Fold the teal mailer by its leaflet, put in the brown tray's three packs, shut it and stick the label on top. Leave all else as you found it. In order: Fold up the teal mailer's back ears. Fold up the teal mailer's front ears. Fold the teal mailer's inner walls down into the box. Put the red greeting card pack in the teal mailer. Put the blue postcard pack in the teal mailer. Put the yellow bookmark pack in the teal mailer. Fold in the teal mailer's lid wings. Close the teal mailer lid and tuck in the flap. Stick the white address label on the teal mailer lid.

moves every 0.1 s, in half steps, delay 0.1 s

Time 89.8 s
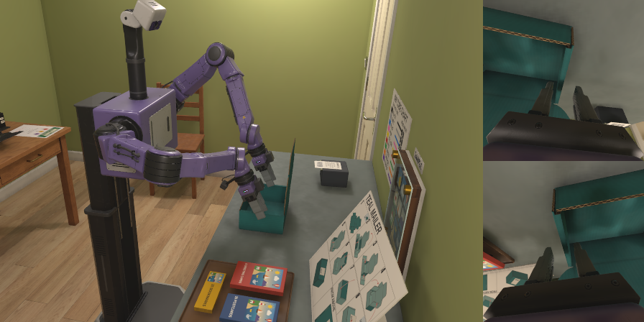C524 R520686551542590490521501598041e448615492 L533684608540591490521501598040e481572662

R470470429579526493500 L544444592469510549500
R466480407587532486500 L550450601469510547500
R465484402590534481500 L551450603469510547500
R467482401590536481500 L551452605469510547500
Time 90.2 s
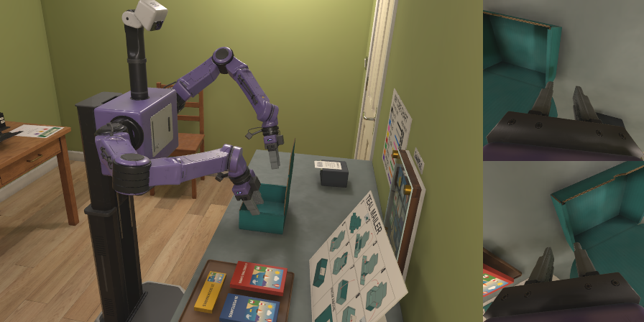C524 R515678543543588520532465588041e427618479 L538673621515595474522523595040e483584695

R469484403588536482500 L542462586474510537500
R472484404586534482500 L528478555483506523500
R473488400580538482505
R470496388570546482500
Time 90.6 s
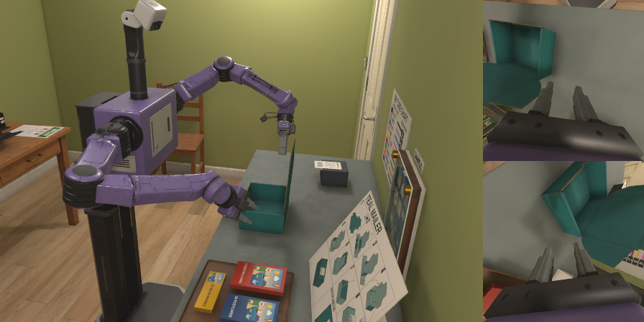C524 R509676528557566549540425553041e400623474 L545666636493591460520541589040e483594705

R462512373555558488500 L500498500
R455532363534570496500e405492518
R449552354518578506500e415484522
R444564351507584513500
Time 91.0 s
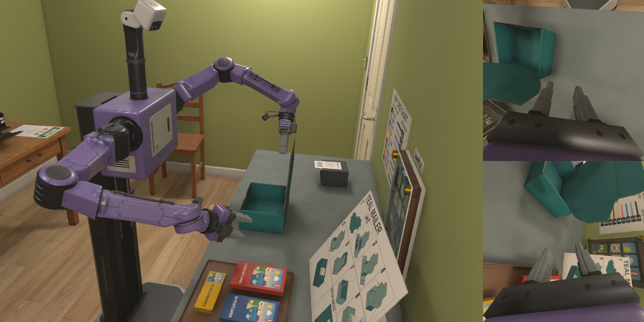C524 R504676509576544548544411512046e383623476 L546666636491591459520542589040e483594705

R450558368501574514500
R466538414501550510500
hold
hold
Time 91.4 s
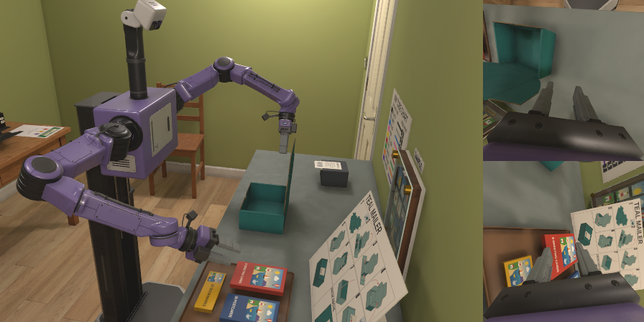C524 R496686488586548515550414490046e375619479 L546666636491591459520542589040e484594705

R500502498498502500500
R500500498
hold
hold
